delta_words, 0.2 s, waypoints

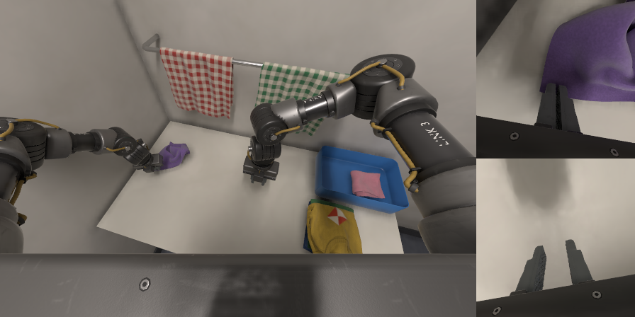R 76 596 300, 0 100 0, 96 0 -27, 28. L -395 735 443, -5 96 27, 98 0 17, 3. Base. Head 0 56. Camera 758, 0 83 56, 100 0 0

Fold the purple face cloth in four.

R right 0 L up 15 away 1 tipnear 1 open 15 B500500500
